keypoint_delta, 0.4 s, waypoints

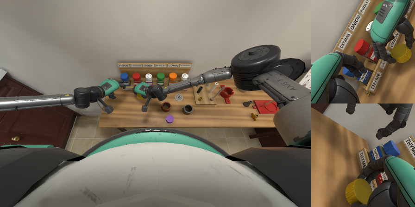R -98 586 351, -11 96 25, -84 -22 49, 40, tips 14 18 124, 24 73 125, 6 74 125, -10 40 61, -21 40 55. L -215 512 326, -4 95 30, -57 22 -79, 61, tips 15 -9 125, 24 -85 126, 6 -85 126, -10 -40 66, -21 -39 59. Base. Head 0 63. Camera 1433, 0 90 44, 100 0 0

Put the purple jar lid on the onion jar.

R589444510493497505524504500t503529493i498485497m500486496r500501496l500501497 L590506427498500505521498497t500500500i500500500m500500500r500500500l500500500 B500500500
